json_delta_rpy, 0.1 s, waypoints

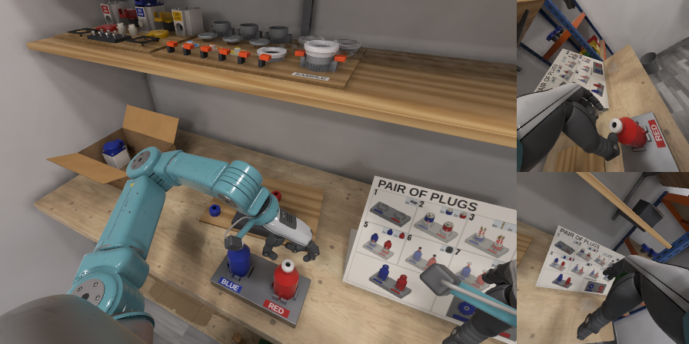R 491 -75 342, 9 11 -99, 99 6 10, 96, tips 15 -12 123, 21 106 124, 4 106 125. L 419 178 174, -1 0 -100, -80 60 0, 35, tips 17 -14 116, 16 -84 120, 6 -44 89. Base. Camera 202 -31 668, 42 64 -65, 84 -55 0

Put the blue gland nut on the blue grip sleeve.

{"right": {"position": {"x": 0.3, "y": 0.0, "z": 0.0}, "rotation": {"roll": 0.2, "pitch": -0.4, "yaw": 0.0}}, "left": {"position": {"x": 0.0, "y": 0.1, "z": -0.4}, "rotation": {"roll": 0.0, "pitch": 0.0, "yaw": 0.5}, "grip": 1.00, "thumb": {"thumb_x": 0.0, "thumb_y": 26.1, "thumb_z": 7.8}, "index": {"index_x": 5.0, "index_y": -19.0, "index_z": 6.0}, "middle": {"middle_x": -1.1, "middle_y": -53.6, "middle_z": 37.6}}, "base": {"forward": 0.1, "left": -0.2, "turn_left": 0.0}}
